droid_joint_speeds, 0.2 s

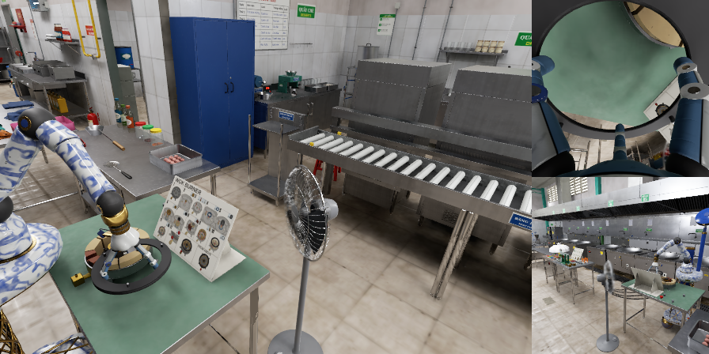R joints 42 32 -35 112 36 42 -82, 237 -410 142, 12 -5 -99, 94 -30 13, 142, tips 0 -95 135, 75 42 145, -74 42 146. Torso joints 593. Base. Camera -287 -1165 880, 81 40 -44, 45 -89 3

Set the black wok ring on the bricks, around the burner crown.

[-0.51, -0.36, -0.03, 0.52, -0.12, -0.28, 0.38, 0.00, 0.000, 0.000, 0.000, 0.000, 0.000, 0.000, 0.000, 0.000, 0.000, 0.000, 0.000, 0.000, 0.00]
